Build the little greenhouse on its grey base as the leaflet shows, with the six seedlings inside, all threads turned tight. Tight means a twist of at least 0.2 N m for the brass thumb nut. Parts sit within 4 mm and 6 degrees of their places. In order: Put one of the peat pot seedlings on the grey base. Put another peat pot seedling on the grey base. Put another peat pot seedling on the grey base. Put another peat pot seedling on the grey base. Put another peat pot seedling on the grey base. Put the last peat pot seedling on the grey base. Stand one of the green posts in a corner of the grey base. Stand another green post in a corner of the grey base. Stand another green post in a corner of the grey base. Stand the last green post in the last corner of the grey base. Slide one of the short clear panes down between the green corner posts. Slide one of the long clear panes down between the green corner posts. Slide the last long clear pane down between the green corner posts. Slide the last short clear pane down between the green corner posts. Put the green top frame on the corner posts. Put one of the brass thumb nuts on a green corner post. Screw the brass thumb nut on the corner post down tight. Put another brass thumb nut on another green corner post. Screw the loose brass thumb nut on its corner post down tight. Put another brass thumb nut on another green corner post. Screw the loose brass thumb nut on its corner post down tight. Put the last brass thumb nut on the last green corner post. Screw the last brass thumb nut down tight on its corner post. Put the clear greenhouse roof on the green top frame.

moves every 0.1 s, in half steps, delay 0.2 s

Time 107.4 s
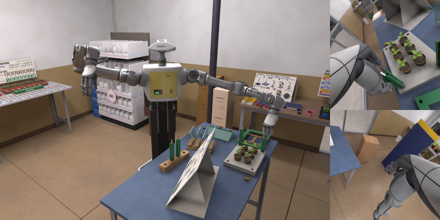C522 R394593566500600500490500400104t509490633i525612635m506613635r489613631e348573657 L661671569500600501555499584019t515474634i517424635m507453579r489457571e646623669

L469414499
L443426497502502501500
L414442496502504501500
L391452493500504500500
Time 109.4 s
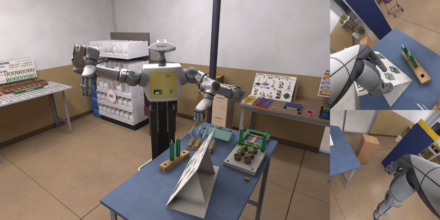C522 R394593566500600500490500400104t509490633i525612635m506613635r489613631e348573657 L546646560501600501567498575019t515474634i517424635m507453580r489457571e626627631

L399544495497504501500
L422556498497504501500
L454558501
L480552503
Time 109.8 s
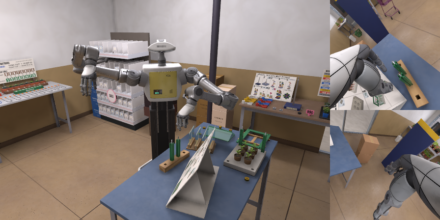C522 R393593566500600500490500400104t509490633i525612635m506613635r489613631e348573657 L523655558501600501569499573019t515474634i517424635m507453580r489457571e611635620

L496532503
hold
hold
hold
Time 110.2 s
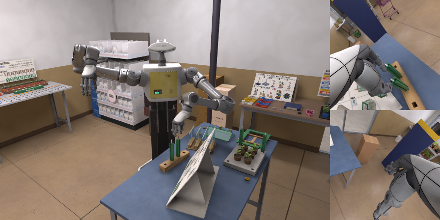C522 R394593566500600500490500400104t509490633i525612635m506613635r489613631e348573657 L520663558500600501569499573019t515474634i517424635m507453580r489457571e609640621

hold
hold
L505498503
hold
hold
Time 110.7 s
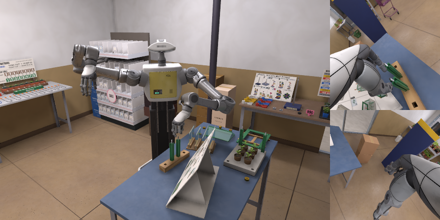C522 R394593566500600500490500400104t509490633i525612635m506613635r489613631e348573657 L520663558500600500569499573019t515474634i517424635m507453580r489457571e609640621

hold
L501528503
L501556503
L501566503499502502500
L501556503
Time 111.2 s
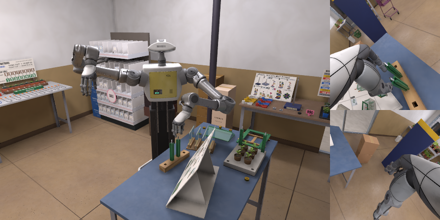C522 R393593566500600500490500400104t509490633i525612635m506613635r489613631e348573657 L520667558500600501569499573019t515474634i517424635m507453580r489457571e609643623

L501532503
L501510503
hold
hold
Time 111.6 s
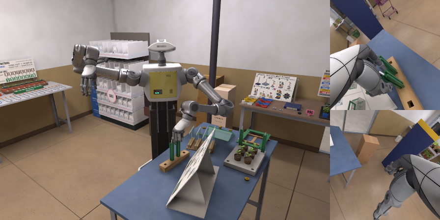C522 R394593566500600500490500400104t509490633i525612635m506613635r489613631e348573657 L520677558500600500569500572019t515474634i517424635m507453580r489457571e608648626

Lt500499500i500499500
Lt501496501i500502501
hold
Lt501496500i500503500
Lt501494500i500506500
hold
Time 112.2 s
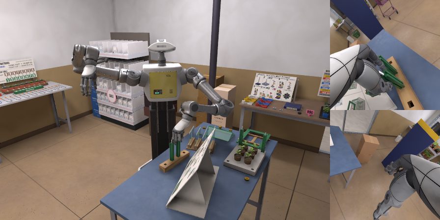C522 R394593566500600500490500400104t509490633i525612635m506613635r489613631e348573657 L520677558500600500569500572015t515471635i517425636m507453580r489457571e608648626

Lt501496500
Lt501495500i500506500
Lt501495500i500506500
Lt500499500i500502500
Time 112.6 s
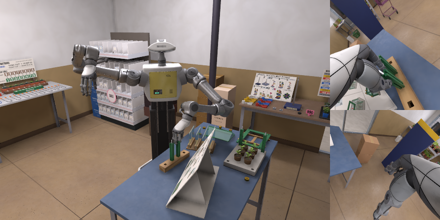C522 R394593566500600500490500400104t509490633i525612635m506613635r489613631e348573657 L520677558500600500569500572007t516465635i517431636m507453580r489457571e608648626

Lt501495498i501505498r500500499
Lt501490497i502509497m500500497r500500497
Lt501488496i501511496
Lt501489497m500500496r500500497
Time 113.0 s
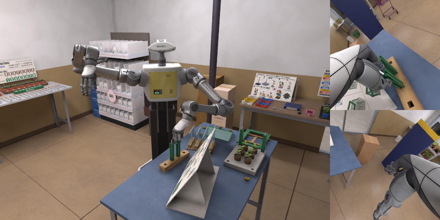C522 R394593566500600500490500400104t509490633i525612635m506613635r489613631e348573657 L520677558500600500569500572006t516465635i517433636m507453579r489456570e608648626

Lt501488497i501511497m500500497r500500497
Lt501488497m500500497r500500497
Lt501488496m500500497r500500497
L501496503t501489497m500500497r500499497
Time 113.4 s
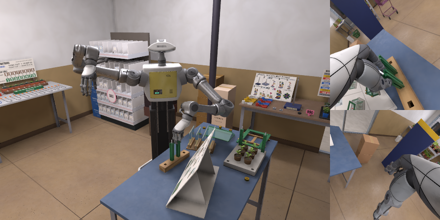C522 R394593566500600500490500400104t509490633i525612635m506613635r489613631e348573657 L520677558500600500569500572005t516464635i516433636m507452575r489456566e608648626

L501482503t501489497m500500497r500499497
L501464503t501489497m500500497r500499497
L502450501t501489497m500500497r500499497
L502438501t501489497m500500497
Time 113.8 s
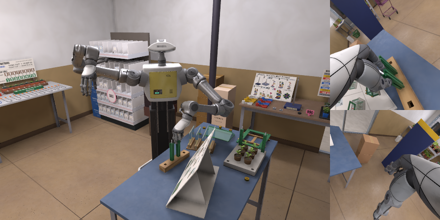C522 R394593566500600500490500400104t509490633i525612635m506613635r489613631e348573657 L520673558500600500569500572005t516464634i516433636m507452571r489455563e608646625

L504414502t501489497m500499497r500499499
L503390504t501489497r500499499
L501378503t501489497
L501372503t501489496
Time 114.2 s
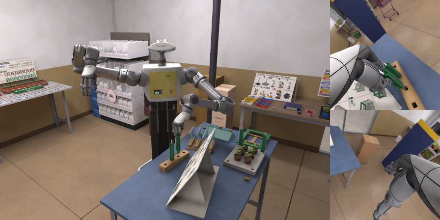C522 R394593566500600500490500400104t509490633i525612635m506613635r489613631e348573657 L520659558500600500569500572005t516464634i516433636m507452568r489454561e609636620

L509372500500496500500t500489496
L518374496500492500500t500489497
L536382492500486500500t500489497
L558394485502476501500t500489497
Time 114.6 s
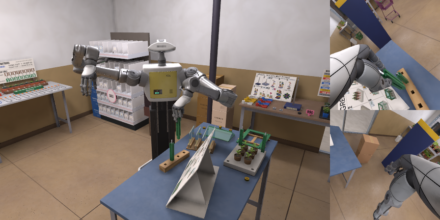C522 R393593566500600500490500400104t509490633i525612635m506613635r489613631e348573657 L522629558500600500567500574006t516464634i516433636m507451568r489454560e609619613

L580412476502464501500t500489497
L596428471500456500500t500489497
L608446466498452499500t500489497
L616460464498448499500t500489497
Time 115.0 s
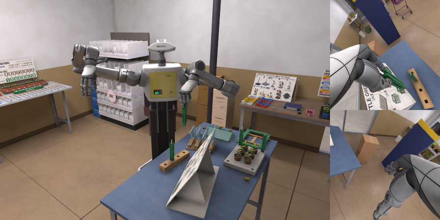C522 R394593566500600500490500400104t509490633i525612635m506613635r489613631e348573657 L537609553499600500547500588006t516464634i516433636m507451568r489454560e614606615

L621474464501446498500t500489497
L622482465501446498500t500489497
L623492463499444497500t500489497
L623500463499444497500t500489497
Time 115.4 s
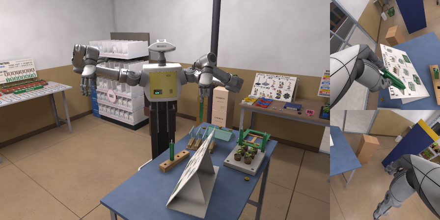C522 R394593566500600500490500400104t509490633i525612635m506613635r489613631e348573657 L560603545499600501514499599006t516464634i516433636m507451568r489454560e621600620

L624506461499444497500t500489497
L622510460499444497500t500489497
L621520462499444497500t500489497
L621528464497446496500t500489497
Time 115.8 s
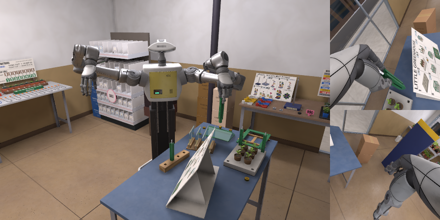C522 R394593566500600500490500400104t509490633i525612635m506613635r489613631e348573657 L586603536499600501473499596006t516464634i516433636m507451568r489454560e624598623

L618542465497448496500t500489497
L611554465499450497500t500489497
L596572471499456497500t500489497e489524490
L580588476497462496500t500489497e492532494
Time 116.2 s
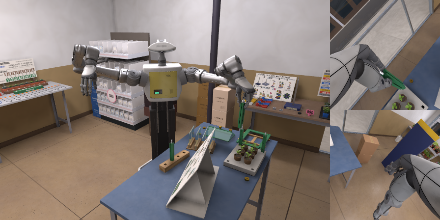C522 R394593566500600500490500400104t509490633i525612635m506613635r489613631e348573657 L614611527498600501434498575006t516464634i516433636m507451568r489454560e623600622

L558606483497474496500t500489496i502512496e495548497
L537620490499484497500t500489496e496556500
L518628496499492497500t499489497
L506628501t500489497i502511497
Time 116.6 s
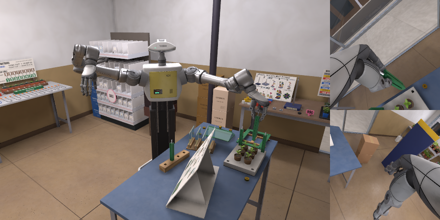C522 R394593566500600500490500400104t509490633i525612635m506613635r489613631e348573657 L627629523499600500421499561005t516464634i517433635m507451568r489454560e622609623

L501624503t500489497
L500614504t500488497
L500590504t499488497
L501560503t499488497e493524501
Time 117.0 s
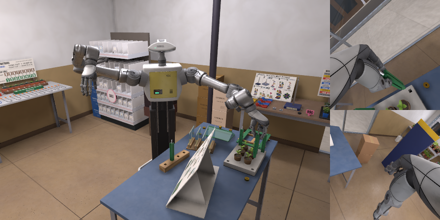C522 R394593566500600500490500400104t509490633i525612635m506613635r489613631e348573657 L628659522500600500419500559006t516464634i517433636m507451568r489454560e622623625

L499528502t499489497
Lt499489497
Lt499489496
L501498503t499489496
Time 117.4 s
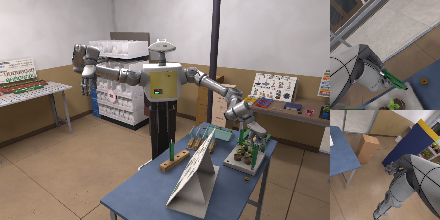C522 R394593566500600500490500400104t509490633i525612635m506613635r489613631e348572657 L628668522500600500419500559006t516464635i517433636m507451568r489454560e622626626

Lt499489497
Lt499489497
L498498504t499489497
Lt499488497
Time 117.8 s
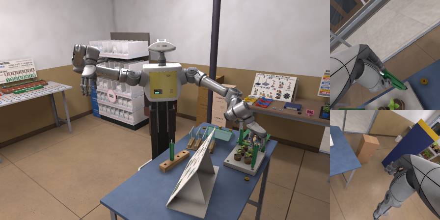C522 R394593566500600500490500400104t509490633i525612635m506613635r489613631e348572657 L628668522500600500419500559006t516464634i517433636m507451568r489454560e622626626

Lt499488497
Lt499488497
Lt499489497
Lt499489496
